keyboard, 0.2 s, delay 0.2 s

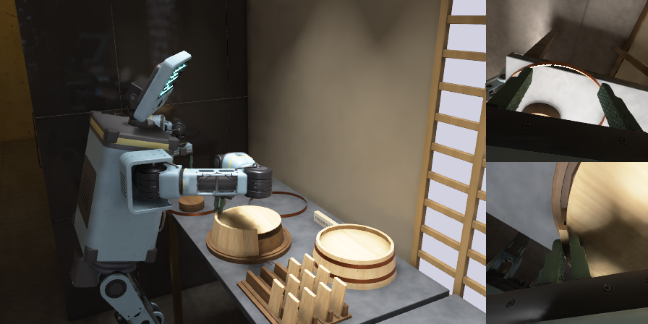R -110 764 1656, -16 99 6, 93 17 -34, 10. L -323 753 2154, 0 100 -2, 89 0 46, 88. Base. Camera 884, 0 32 95, 100 1 0

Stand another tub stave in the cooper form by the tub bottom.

R> z14
